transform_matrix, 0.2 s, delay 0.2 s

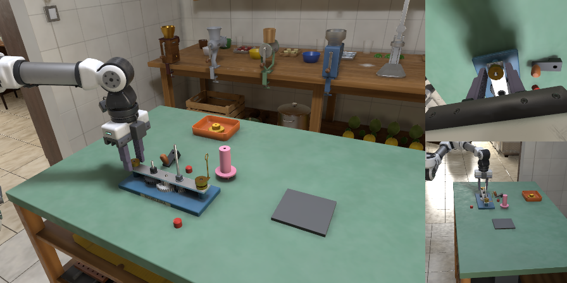R 596 -62 57, 0 1 -100, 99 -16 0, 35. Base. Camera 51 -495 458, 82 33 -47, 34 -94 -6
matrix: 0.157 0.988 0.002 0.596 0.988 -0.157 0.009 -0.062 0.009 0.001 -1.000 0.057; gripper: 0.035
base: 0.000 0.000 0.000

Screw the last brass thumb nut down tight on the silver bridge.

matrix: 0.150 0.989 0.001 0.596 0.989 -0.150 0.008 -0.062 0.008 0.000 -1.000 0.057; gripper: 0.000
